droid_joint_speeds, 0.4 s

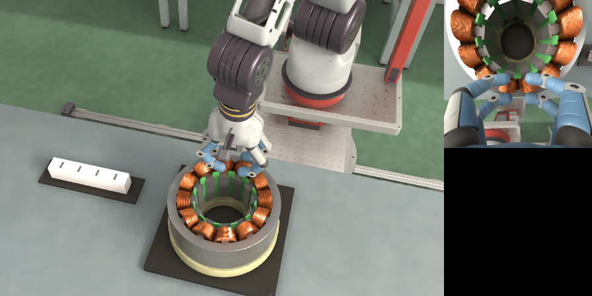R joints 19 9 126 1 43 71, 677 -132 123, 3 0 -100, -1 -100 0, 22, tips 19 -19 131, 18 19 131, -18 18 131, -18 -18 130. Torso joints 380. Base. Camera 1202 -41 856, -60 -13 -79, -23 97 1

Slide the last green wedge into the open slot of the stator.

[0.00, -0.06, -0.06, 0.00, 0.12, 0.01, 0.81, 0.000, -0.003, 0.001, 0.000, 0.004, 0.000, 0.000, 0.003, 0.000, 0.000, -0.006, 0.001, 0.000, 0.000, 0.000, 0.000]
